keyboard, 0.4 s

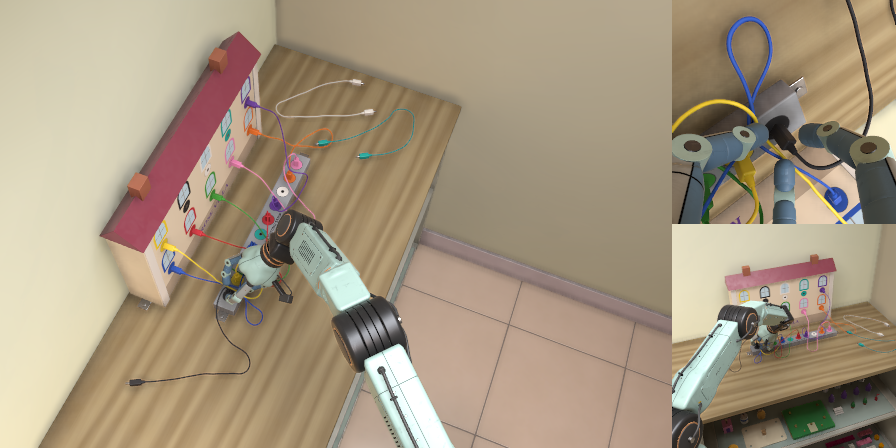R -158 1564 714, -57 81 -15, -79 -59 -18, 28, tips 0 -23 146, 19 11 147, -19 11 146. Base. Camera 2420, 4 87 49, 100 -4 0

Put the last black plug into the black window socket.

> r34 s15 k6 e9 l1 x28 thumb 0 24 -8 index -18 -11 -9 middle 21 -14 -11
